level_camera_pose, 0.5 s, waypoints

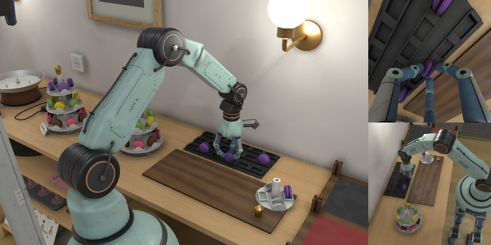R 158 762 1154, 1 100 0, -44 1 -90, 30, tips 0 -22 147, 20 11 146, -20 12 147. Base. Camera 1656, -1 48 88, 100 1 0
R539690538501600500456501410030t500500500i500500500m500500500 B500500500

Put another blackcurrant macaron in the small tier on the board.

R539690538501600500456501410009t500505500i496498500m505497500
